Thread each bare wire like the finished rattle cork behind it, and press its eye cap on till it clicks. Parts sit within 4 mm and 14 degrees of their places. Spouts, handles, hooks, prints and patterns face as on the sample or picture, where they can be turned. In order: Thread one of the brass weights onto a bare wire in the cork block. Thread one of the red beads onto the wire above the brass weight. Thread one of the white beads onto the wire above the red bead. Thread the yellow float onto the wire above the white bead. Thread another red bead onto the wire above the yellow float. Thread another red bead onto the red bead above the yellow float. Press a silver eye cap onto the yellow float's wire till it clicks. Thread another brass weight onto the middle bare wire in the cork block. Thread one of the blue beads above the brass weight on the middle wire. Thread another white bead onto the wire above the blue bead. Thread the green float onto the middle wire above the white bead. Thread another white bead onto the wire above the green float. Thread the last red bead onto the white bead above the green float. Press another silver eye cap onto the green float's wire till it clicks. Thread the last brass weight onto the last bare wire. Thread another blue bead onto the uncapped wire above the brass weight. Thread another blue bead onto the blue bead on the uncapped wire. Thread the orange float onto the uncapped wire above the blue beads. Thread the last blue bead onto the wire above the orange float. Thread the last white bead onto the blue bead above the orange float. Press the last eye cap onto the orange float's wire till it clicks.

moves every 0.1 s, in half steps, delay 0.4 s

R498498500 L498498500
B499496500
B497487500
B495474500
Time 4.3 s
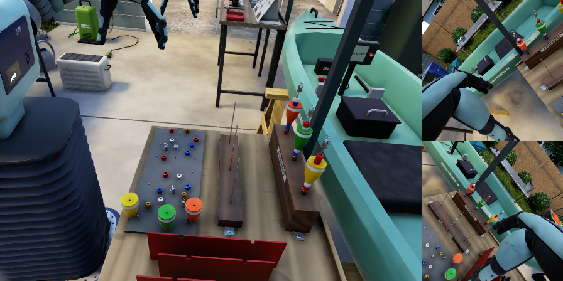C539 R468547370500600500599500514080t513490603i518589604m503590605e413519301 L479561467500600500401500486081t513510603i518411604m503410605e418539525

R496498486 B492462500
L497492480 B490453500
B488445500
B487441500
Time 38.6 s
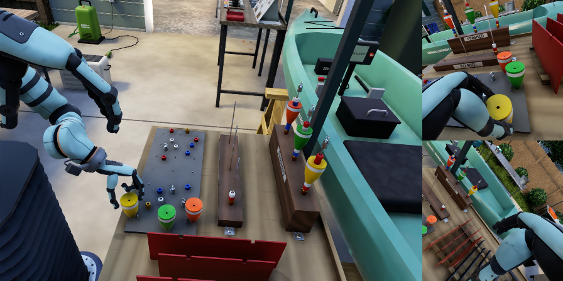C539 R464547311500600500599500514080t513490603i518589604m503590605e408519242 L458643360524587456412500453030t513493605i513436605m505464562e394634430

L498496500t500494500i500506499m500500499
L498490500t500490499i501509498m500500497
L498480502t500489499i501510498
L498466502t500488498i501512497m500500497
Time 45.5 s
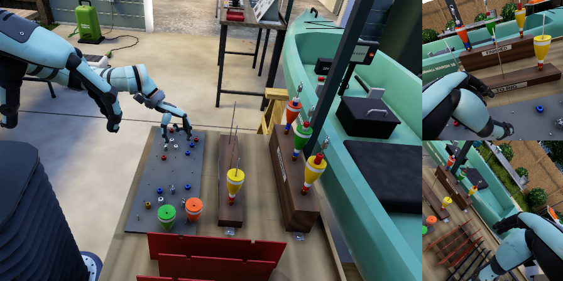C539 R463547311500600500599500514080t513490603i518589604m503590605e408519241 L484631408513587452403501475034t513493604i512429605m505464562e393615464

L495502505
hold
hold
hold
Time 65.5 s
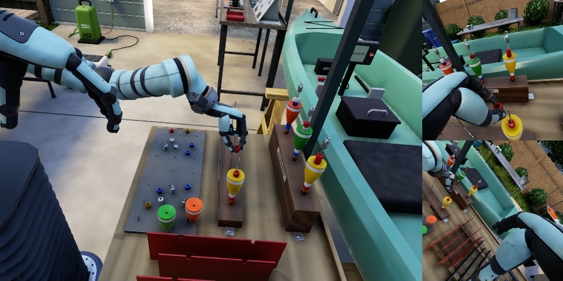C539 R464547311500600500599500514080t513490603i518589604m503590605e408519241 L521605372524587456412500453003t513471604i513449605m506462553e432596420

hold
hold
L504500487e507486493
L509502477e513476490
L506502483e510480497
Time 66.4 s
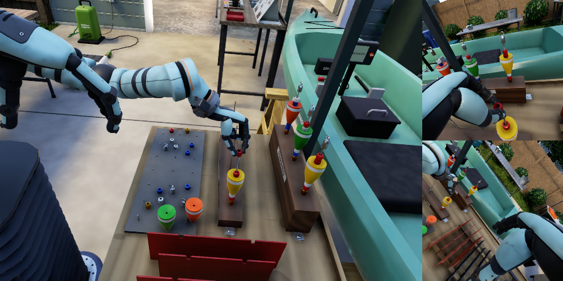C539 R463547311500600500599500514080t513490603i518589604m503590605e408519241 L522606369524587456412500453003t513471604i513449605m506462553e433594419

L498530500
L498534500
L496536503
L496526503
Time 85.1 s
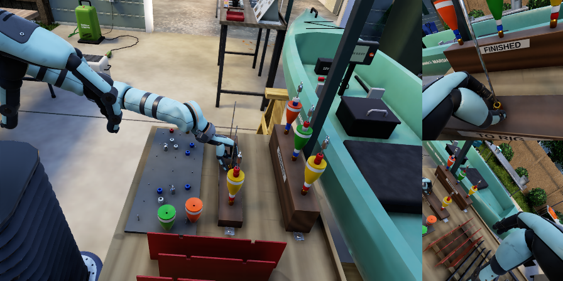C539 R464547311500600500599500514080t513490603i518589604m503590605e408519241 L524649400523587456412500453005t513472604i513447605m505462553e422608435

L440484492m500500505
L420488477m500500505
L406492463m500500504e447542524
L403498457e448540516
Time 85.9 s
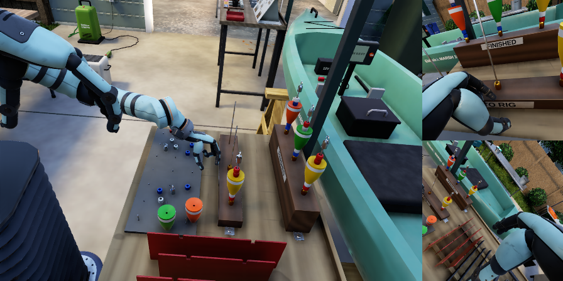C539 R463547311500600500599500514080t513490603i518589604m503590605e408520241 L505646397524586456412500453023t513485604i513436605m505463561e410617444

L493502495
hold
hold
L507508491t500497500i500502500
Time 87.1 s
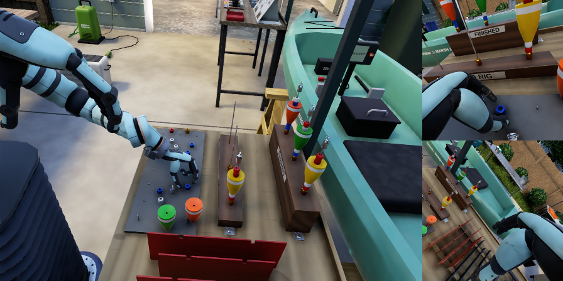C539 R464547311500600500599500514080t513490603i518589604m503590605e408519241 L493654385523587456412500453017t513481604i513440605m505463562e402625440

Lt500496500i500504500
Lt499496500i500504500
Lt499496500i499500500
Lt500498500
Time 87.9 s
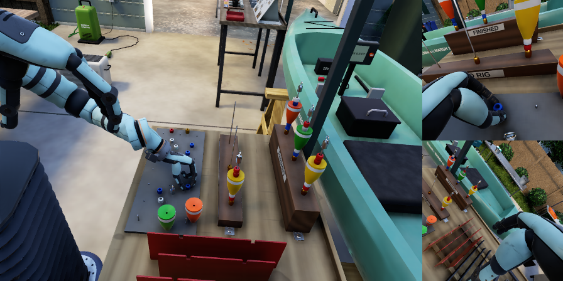C539 R464547311500600500599500514080t513490603i518589604m503590605e408519241 L493656385523587456412500453006t513473605i513448606m505463562e402626439

L498490500t501494498i501507498m500500497
L500478502t500495499i500505499
L505460505t500496499i500503499m500500497
L509444509e521480507
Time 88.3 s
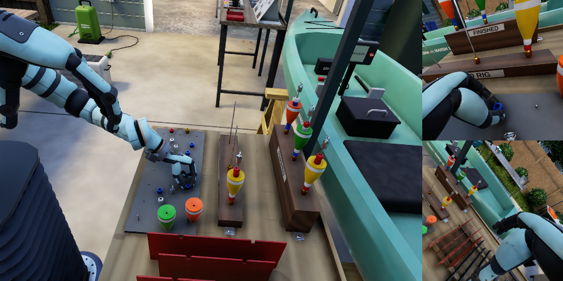C539 R463547311500600500599500514080t513490603i518589604m503590605e408519241 L493655385523587456412500453003t513472604i513450605m505463560e402626439

L520422515e532470512
L531406522e542462510
L538402527e546456508
L543402532e547450505
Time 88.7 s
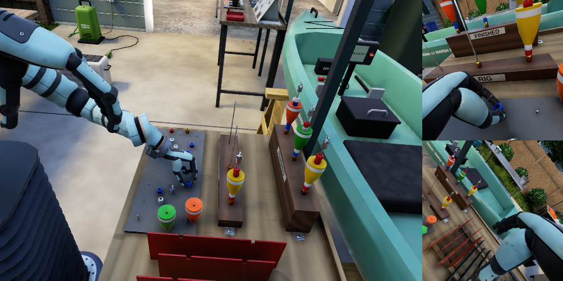C539 R464547311500600500599500514080t513490603i518589604m503590605e408519241 L494651386523586456412500453004t513472604i513449605m506463557e404625440

L547406534e547444503
L551410535e547440501
L556416538e546438499
L558424538
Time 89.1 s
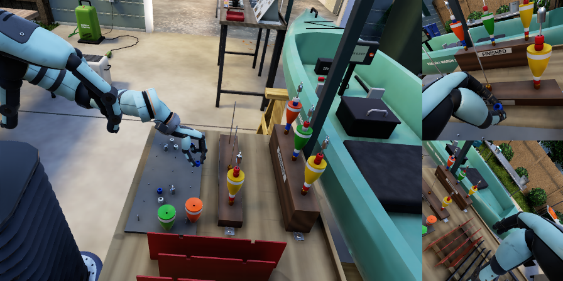C539 R464547311500600500599500514080t513490603i518589604m503590605e408520241 L500632390523587456412500453004t513472604i513449605m506463556e412617442

L553444535i501505499
L542466528t501494498
L522484515t501493498i501507498m500500499
Lt501494498i501505498m500500498
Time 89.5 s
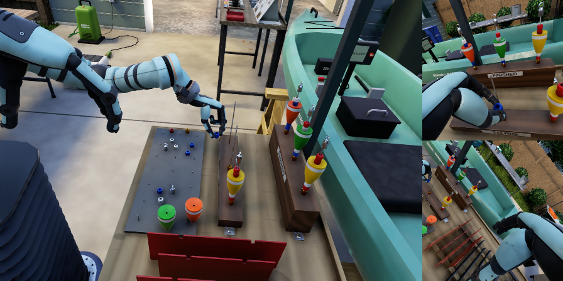C539 R463547311500600500599500514080t513490603i518589604m503590605e408519241 L512613398523587456412499453004t513472604i513449605m506463556e422604443

Lt500497499i500504499m500500499
hold
L500498498m500500501
L507500489
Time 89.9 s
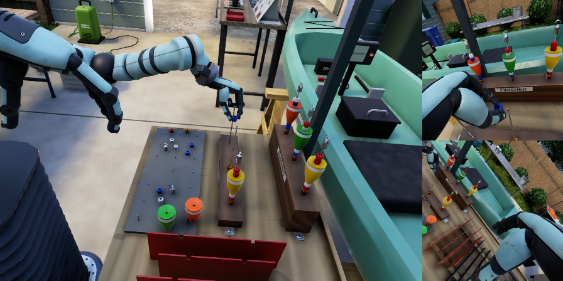C539 R464547311500600500599500514080t513490603i518589604m503590605e408519241 L522605403523587455412499453003t513472604i513449605m506463556e427595441

L509500479
L506502483
L499504496
L496508501
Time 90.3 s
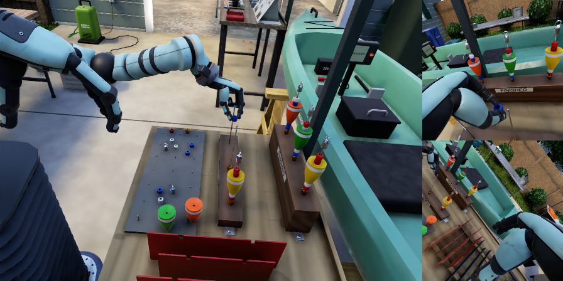C539 R463547311500600500599500514080t513490603i518589604m503590605e408519241 L522605403523587456412500453004t513472604i513449605m506463555e428595441

L496514501
L498528500
L498544502
L498564500
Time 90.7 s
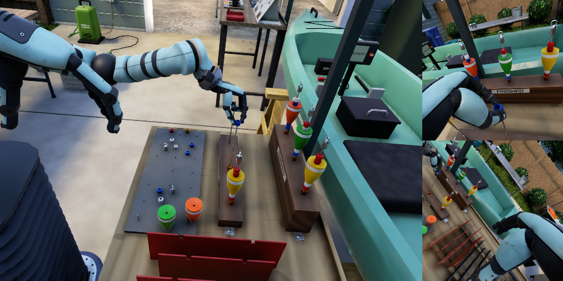C539 R464547310500600500599500514080t513490603i518589604m503590605e408519241 L524606400523587456412500453004t513472604i513449605m506463556e429595438

L498582500
L496592503
L496592503
L496578501
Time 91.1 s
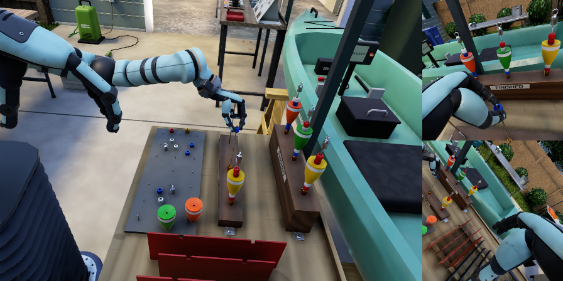C539 R463547311500600500599500514080t513490603i518589604m503590605e408519241 L524613400523587456412500453004t513472604i513449605m506463556e427598438

L498562500
L498544500
L496524503
L496508503
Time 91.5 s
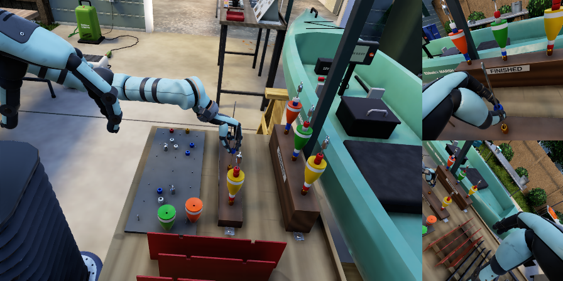C539 R464547311500600500599500514080t513490603i518589604m503590605e408519241 L524633400523587456412500453004t513472604i513449605m506463556e424606436

hold
L498498500
hold
Lt501497499i501503499
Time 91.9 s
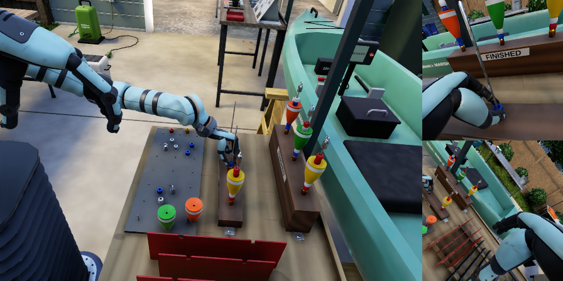C539 R464547311500600500599500514080t513490603i518589604m503590605e408519241 L524644400523587456412500453004t513472604i513449605m506463556e422609434

L496496503t500499500i500501500
Lt500501500i500499500
Lt500501500i500498500
Lt500502500i500498500
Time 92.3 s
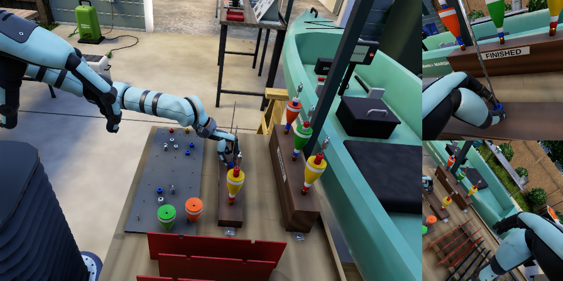C539 R463547311500600500599500514080t513490603i518589604m503590605e408519241 L524645400523587456412500453004t513472604i513449605m506463556e422609434

L497496505t500503500i500497500
L495492507t500506500i500494500m500500501
L491490509t500511500i500489500m500500502e498496512
L486488514t500509500m500499503e493498519
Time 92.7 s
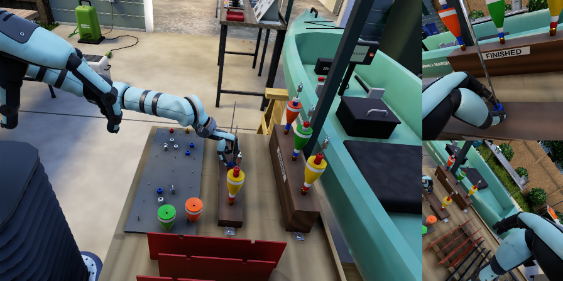C539 R464547311500600500599500514080t513490603i518589604m503590605e408519241 L524645400523587456412500453006t513474604i513448605m506463556e422609434

L473484522500504500500m500500505e482506533
L456482533500510500500
L437488543500518500500m500501503
L424494551500526500500
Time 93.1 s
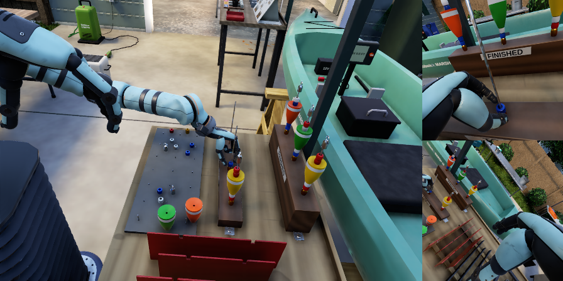C539 R464547311500600500599500514080t513490603i518589604m503590605e408519241 L523644402523587456412500453015t513480604i513442605m506463557e421609436

L417502556500530500500
L416506560498530500500
L418508562498530500500
L420510562500530500500
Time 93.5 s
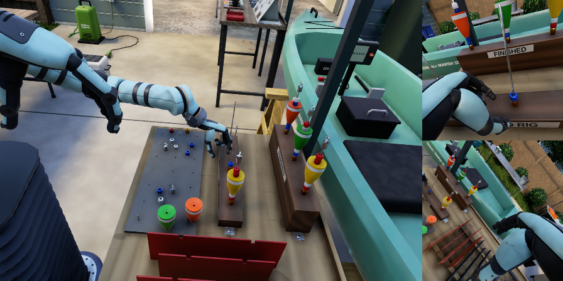C539 R464547311500600500599500514080t513490603i518589604m503590605e408520241 L514641408520587454408500460023t513485604i513436605m506463561e414611447

L425514557500528500500
L433516552498526502500
L447520542498522502500
L465518527500516500500
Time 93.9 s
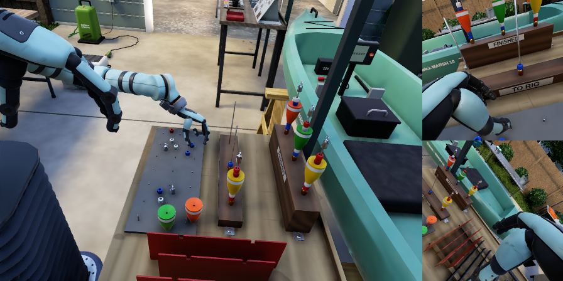C539 R463547311500600500599500514080t513490603i518589604m503590605e408520241 L496643421510587451402501481023t513485604i513436605m506464562e399611464

L482510513
hold
hold
hold
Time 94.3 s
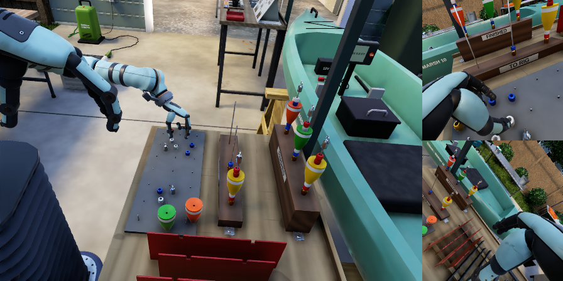C539 R463547311500600500599500514080t513490603i518589604m503590605e408520241 L481647432500587450400500500023t513485604i513436605m506464562e386608473

hold
L502510486t500497500i500503500
L504522473t500495500i500505500
L505522475
L504518483t500496500i500505500
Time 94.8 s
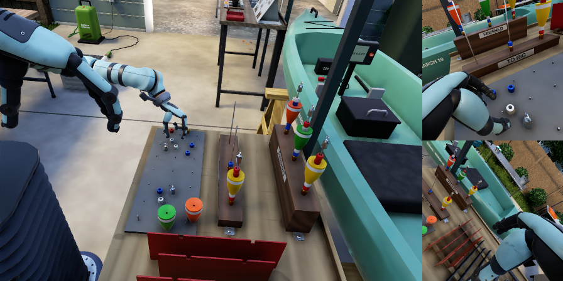C539 R464547311500600500599500514080t513490603i518589604m503590605e408520242 L479649434499587450400500503023t513485604i513436605m506464562e385608473

L501512490t500496500i500505500
L499508496i500505500
Lt500497500i500505500
Lt500496500i500505500
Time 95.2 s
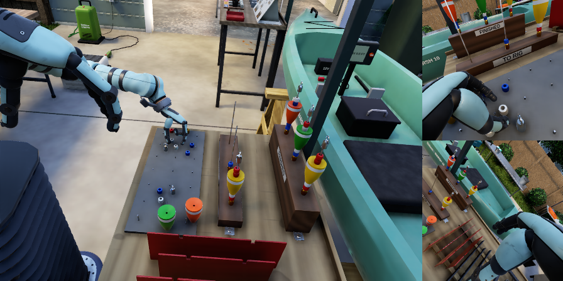C539 R463547311500600500599500514080t513490603i518589604m503590605e408520242 L480653430498587450400500503018t513482604i513440605m506464562e386611471

Li500505500
Lt499496500i500505500
Lt499496500i500506500
Lt499500500i500502500
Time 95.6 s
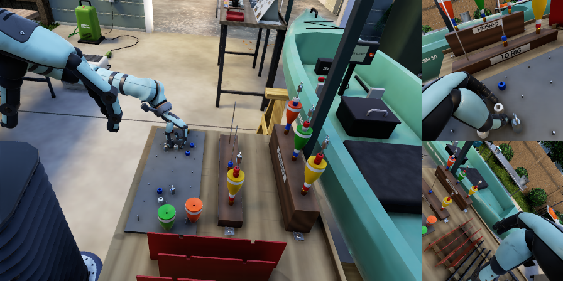C539 R463547311500600500599500514080t513490603i518589604m503590605e408520241 L481656429499587450400500503012t513478604i513445605m506464562e387612470

Lt501496499i501505498
Lt502492497i502509496m500500498
Lt502489497i502510496m500500497
L500490498
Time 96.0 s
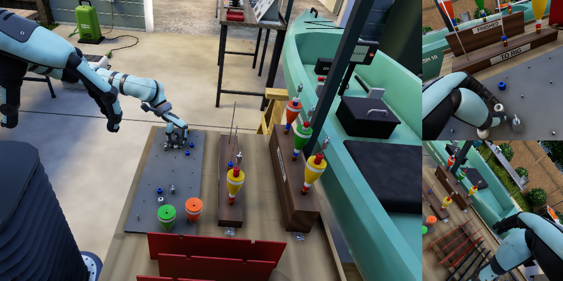C539 R463547311500600500599500514080t513490603i518589604m503590605e408520241 L481656429499587450400500503006t513475605i513450606m506464562e387612470

L502478498t501489497i501510497m500500497
L505464495500498500500
L515450490500494500500m500500497
L529434480500488500500
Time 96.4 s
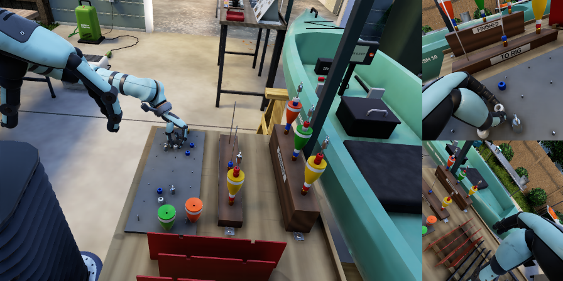C539 R463547311500600500599500514080t513490603i518589604m503590605e408520241 L481656429499587450400500503004t513474604i514452605m506463560e387612470

L542422472500480500500
L552420466500476500500m500500498
L557420462500476500500
L559422461500476498500
